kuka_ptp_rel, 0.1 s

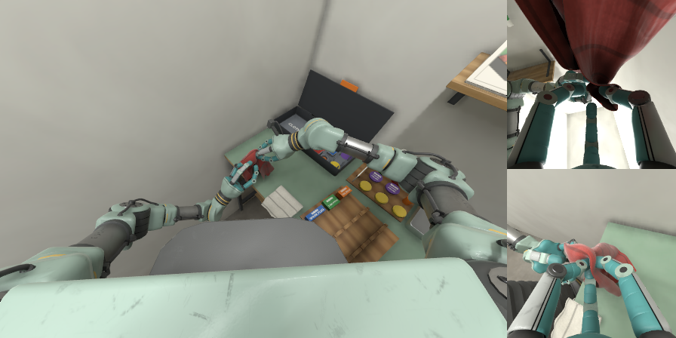R joints 54 41 -70 104 89 -53 131, 516 -50 961, 25 70 -67, 51 -69 -52, 0, tips 0 -7 146, 9 5 148, -6 0 148. L joints 39 22 -102 69 -91 -86 118, 482 -13 942, 55 -67 50, 83 49 -27, 27, tips 0 22 147, 19 -11 147, -18 -10 146. Torso joints 469. Base. Head -3 56. Camera 97 -5 1492, 55 -3 -83, -5 -100 0

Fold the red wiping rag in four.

R: GRIP(42.3)
L: PTP_REL {A1 0.14, A2 -0.09, A3 0.02, A4 0.06, A5 0.05, A6 0.20, A7 -0.14}
L: GRIP(17.0)
